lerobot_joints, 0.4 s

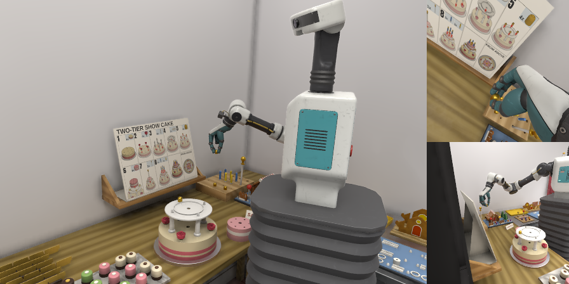R joints 11 59 114 51 -84 38, 463 -443 283, -8 14 -99, 96 -27 -12, 9, tips 15 34 125, 25 56 126, 6 59 125, -10 43 56, -22 42 51. Torso joints 445. Base. Camera -48 919 691, 35 -90 -25, -93 -37 4
{"j1.pos": 11.0, "j2.pos": 58.8, "j3.pos": 113.7, "j4.pos": 50.5, "j5.pos": -84.2, "j6.pos": 37.7, "grip.pos": 9, "thumb_x.pos": 14.8, "thumb_y.pos": 33.9, "thumb_z.pos": 124.7, "index_x.pos": 24.5, "index_y.pos": 55.8, "index_z.pos": 126.0, "middle_x.pos": 6.1, "middle_y.pos": 59.3, "middle_z.pos": 125.0, "ring_x.pos": -9.9, "ring_y.pos": 43.1, "ring_z.pos": 56.2, "little_x.pos": -21.7, "little_y.pos": 41.7, "little_z.pos": 51.0, "t1.pos": 445.2, "forward.pos": 0.0, "left.pos": 0.0, "turn_left.pos": 0.0}

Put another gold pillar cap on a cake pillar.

{"j1.pos": 6.5, "j2.pos": 59.9, "j3.pos": 120.6, "j4.pos": 59.2, "j5.pos": -80.1, "j6.pos": 27.6, "grip.pos": 0, "thumb_x.pos": 16.8, "thumb_y.pos": 43.9, "thumb_z.pos": 121.8, "index_x.pos": 22.5, "index_y.pos": 49.7, "index_z.pos": 124.0, "middle_x.pos": 6.2, "middle_y.pos": 55.4, "middle_z.pos": 123.0, "ring_x.pos": -10.2, "ring_y.pos": 42.5, "ring_z.pos": 56.5, "little_x.pos": -21.2, "little_y.pos": 41.3, "little_z.pos": 51.3, "t1.pos": 445.2, "forward.pos": 0.1, "left.pos": 0.0, "turn_left.pos": 0.0}
